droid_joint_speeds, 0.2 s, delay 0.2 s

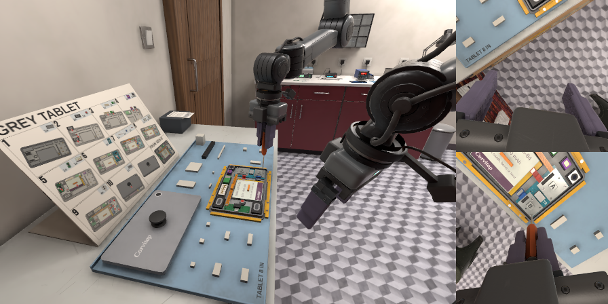R joints -18 19 -46 108 3 -82 -5, 191 -73 120, 0 -1 -100, 78 -63 0, 17. L joints -57 20 -3 122 -24 -46 -12, 110 214 138, 18 -21 -96, -77 -64 0, 94. Torso joints 727. Base. Camera 254 511 395, 7 -88 -47, -100 -8 -1

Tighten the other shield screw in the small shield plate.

[0.04, 0.04, -0.05, 0.00, 0.02, -0.01, 0.01, 0.84, 0.01, -0.01, -0.01, 0.00, 0.01, -0.01, -0.01, 0.01, 0.000, 0.000, 0.000, 0.00]
